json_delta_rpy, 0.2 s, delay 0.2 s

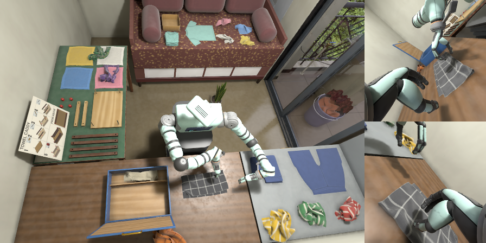R 416 123 83, 2 0 -100, 99 13 2, 28, tips 13 19 105, 18 59 105, 3 60 105. L 498 300 121, 9 -33 -94, -24 91 -34, 40, tips 13 -13 105, 18 -66 105, 3 -65 106. Base. Camera 720 -302 1580, -44 13 -89, 10 99 9

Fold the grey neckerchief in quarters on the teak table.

{"right": {"position": {"x": -4.4, "y": 7.9, "z": -0.3}, "rotation": {"roll": 0.3, "pitch": 0.1, "yaw": -0.4}}}
